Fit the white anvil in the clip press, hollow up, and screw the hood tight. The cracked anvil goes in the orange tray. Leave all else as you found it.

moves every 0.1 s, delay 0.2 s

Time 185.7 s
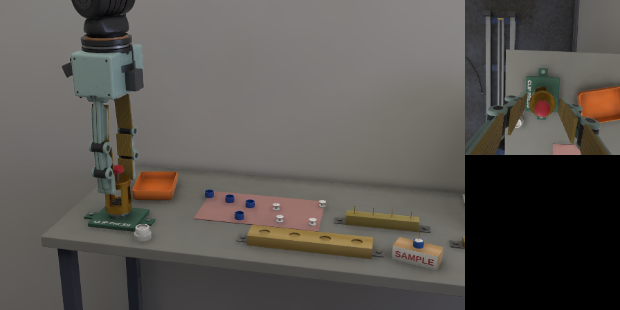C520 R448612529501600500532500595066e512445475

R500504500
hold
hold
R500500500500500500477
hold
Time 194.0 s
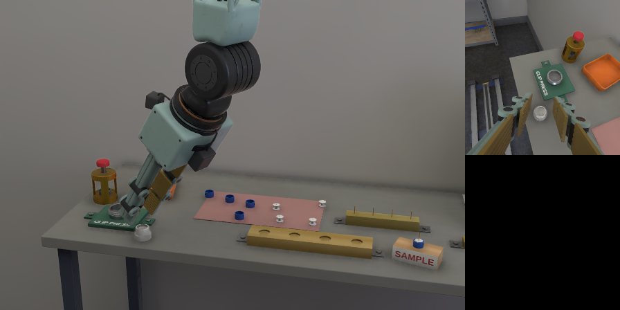C520 R463617510455582536563500578044e517432466

R500507500
R500512500
R500514500
R500512500
R500508500
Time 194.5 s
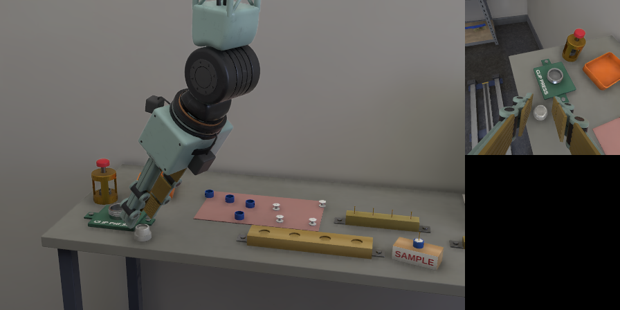C520 R463621510456582535563500578040e515435468

R500504499
hold
hold
R500500500500500500481
hold
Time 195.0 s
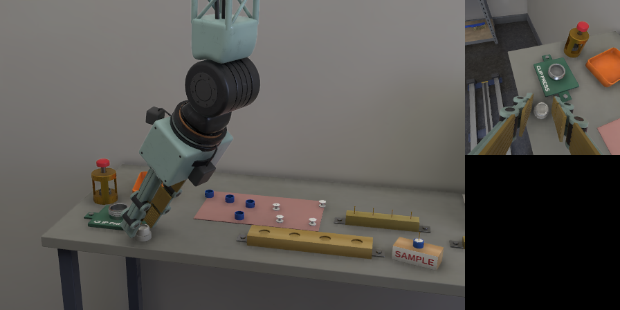C520 R463624510455582536563500578040e514437469

hold
hold
hold
R500500500500500500496
hold
